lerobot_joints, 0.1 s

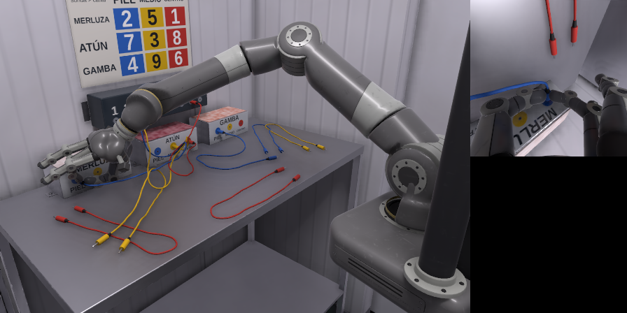R joints 0 55 55 81 -50 27 -39, 683 521 49, 32 62 -71, -13 78 62, 4, tips 0 -16 158, 30 95 176, 0 11 161, -30 95 177. Torso joints 680. Base. Camera -266 682 475, 76 -52 -39, -58 -82 -2
{"j1.pos": -0.5, "j2.pos": 54.9, "j3.pos": 54.7, "j4.pos": 81.3, "j5.pos": -50.0, "j6.pos": 27.0, "j7.pos": -39.0, "grip.pos": 3, "thumb_x.pos": 0.0, "thumb_y.pos": -16.4, "thumb_z.pos": 158.2, "index_x.pos": 30.3, "index_y.pos": 94.9, "index_z.pos": 175.9, "middle_x.pos": 0.0, "middle_y.pos": 10.9, "middle_z.pos": 161.0, "ring_x.pos": -30.3, "ring_y.pos": 94.7, "ring_z.pos": 176.6, "t1.pos": 680.3, "forward.pos": 0.0, "left.pos": 0.0, "turn_left.pos": 0.0}

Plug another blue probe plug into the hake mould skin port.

{"j1.pos": -0.7, "j2.pos": 55.9, "j3.pos": 54.9, "j4.pos": 79.5, "j5.pos": -50.1, "j6.pos": 28.0, "j7.pos": -40.3, "grip.pos": 0, "thumb_x.pos": 0.0, "thumb_y.pos": -0.4, "thumb_z.pos": 147.2, "index_x.pos": 30.3, "index_y.pos": 94.5, "index_z.pos": 176.3, "middle_x.pos": 0.0, "middle_y.pos": -14.1, "middle_z.pos": 143.0, "ring_x.pos": -30.3, "ring_y.pos": 94.2, "ring_z.pos": 176.6, "t1.pos": 680.3, "forward.pos": 0.1, "left.pos": 0.0, "turn_left.pos": 0.0}
